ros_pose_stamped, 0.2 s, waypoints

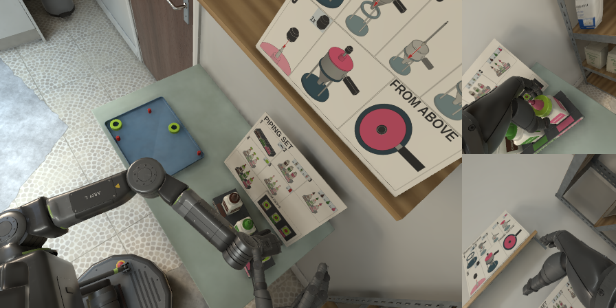R 531 -122 553, 63 77 11, 73 -63 26, 96, tips 15 -12 123, 21 106 124, 4 106 125, -13 107 122, -28 104 102. L 603 -89 149, 0 0 -100, -99 15 0, 53, tips 15 -13 125, 24 -81 126, 6 -80 126, -10 -40 65, -22 -40 59. Base. Camera 359 -83 1067, 30 34 -89, 88 -45 13
right_pose: {position: {x: 0.5307, y: -0.1224, z: 0.5530}, orientation: {x: -0.559, y: -0.362, z: -0.710, w: 0.229}}
right_gripper: {position: 0.0960}
right_thumb: {thumb_x: 0.0150, thumb_y: -0.0120, thumb_z: 0.1231}
right_index: {index_x: 0.0211, index_y: 0.1057, index_z: 0.1242}
right_middle: {middle_x: 0.0039, middle_y: 0.1063, middle_z: 0.1253}
right_ring: {ring_x: -0.0125, ring_y: 0.1067, ring_z: 0.1216}
right_little: {little_x: -0.0281, little_y: 0.1044, little_z: 0.1022}
left_pose: {position: {x: 0.6034, y: -0.0887, z: 0.1489}, orientation: {x: 0.652, y: -0.758, z: 0.001, w: 0.001}}
left_gripper: {position: 0.0525}
left_thumb: {thumb_x: 0.0148, thumb_y: -0.0130, thumb_z: 0.1245}
left_index: {index_x: 0.0239, index_y: -0.0808, index_z: 0.1258}
left_middle: {middle_x: 0.0065, middle_y: -0.0803, middle_z: 0.1256}
left_ring: {ring_x: -0.0097, ring_y: -0.0402, ring_z: 0.0653}
left_little: {little_x: -0.0220, little_y: -0.0400, little_z: 0.0586}
base: {forward: 0.0000, left: 0.0000, turn_left: 0.000}

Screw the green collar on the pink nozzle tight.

right_pose: {position: {x: 0.5304, y: -0.1234, z: 0.5529}, orientation: {x: -0.559, y: -0.362, z: -0.710, w: 0.229}}
left_pose: {position: {x: 0.6022, y: -0.0899, z: 0.1497}, orientation: {x: 0.816, y: -0.578, z: 0.001, w: 0.001}}
left_gripper: {position: 0.0526}
left_thumb: {thumb_x: 0.0149, thumb_y: -0.0123, thumb_z: 0.1245}
left_index: {index_x: 0.0238, index_y: -0.0806, index_z: 0.1258}
left_middle: {middle_x: 0.0065, middle_y: -0.0804, middle_z: 0.1256}
left_ring: {ring_x: -0.0097, ring_y: -0.0399, ring_z: 0.0657}
left_little: {little_x: -0.0209, little_y: -0.0389, little_z: 0.0594}
base: {forward: 0.0000, left: -0.0001, turn_left: 0.000}
